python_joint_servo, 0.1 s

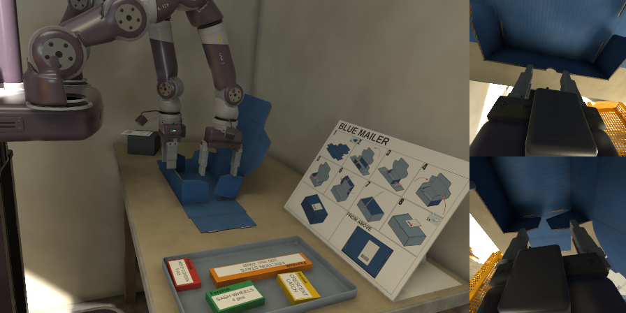R joints -7 59 -10 109 2 26 -85, 452 -136 899, -7 0 -100, 100 1 -7, 86. L joints -35 33 32 102 0 13 36, 337 -6 891, 0 0 -100, 1 -100 0, 57. Torso joints 776. Base. Camera 119 -1038 1235, 37 88 -29, 93 -37 8
right.servo_j([-0.127, 1.033, -0.177, 1.899, 0.027, 0.461, -1.477])
right.gripper.move(0.086)
left.servo_j([-0.613, 0.569, 0.560, 1.785, -0.004, 0.223, 0.631])
left.gripper.move(0.057)
torso.move(0.776)
base.move(0.000, 0.000, 0.000)

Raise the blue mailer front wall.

right.servo_j([-0.130, 1.034, -0.154, 1.931, 0.036, 0.424, -1.483])
left.servo_j([-0.608, 0.594, 0.565, 1.769, 0.028, 0.215, 0.592])
torso.move(0.775)
